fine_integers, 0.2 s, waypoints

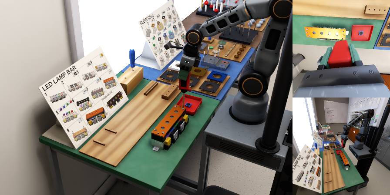R 345 39 256, 20 5 -98, 23 -97 0, 42. Base. Camera -155 1264 1029, 40 -72 -56, -87 -48 0
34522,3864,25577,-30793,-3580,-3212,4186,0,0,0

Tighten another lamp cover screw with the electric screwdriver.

34694,4998,27271,-30818,-3447,-3215,3194,15,2,-1
